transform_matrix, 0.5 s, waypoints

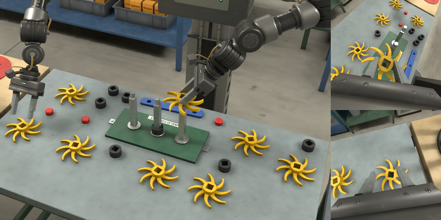R 704 -465 935, 61 0 -79, -1 -100 0, 57. L 564 78 1061, 18 -59 -79, -96 -28 0, 41. Base. Camera 1608 386 1932, -72 -25 -65, -34 94 1
right matrix: 0.792 -0.008 0.611 0.704 -0.007 -1.000 -0.005 -0.465 0.611 -0.001 -0.792 0.935; gripper: 0.057
left matrix: 0.216 -0.960 0.176 0.564 -0.756 -0.279 -0.592 0.078 0.618 -0.005 -0.786 1.061; gripper: 0.041
base: 0.000 0.000 0.000

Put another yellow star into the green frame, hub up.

right matrix: 0.790 -0.014 0.613 0.706 -0.013 -1.000 -0.006 -0.477 0.613 -0.003 -0.790 0.926
left matrix: 0.216 -0.960 0.175 0.564 -0.756 -0.278 -0.592 0.078 0.618 -0.004 -0.786 1.060; gripper: 0.031
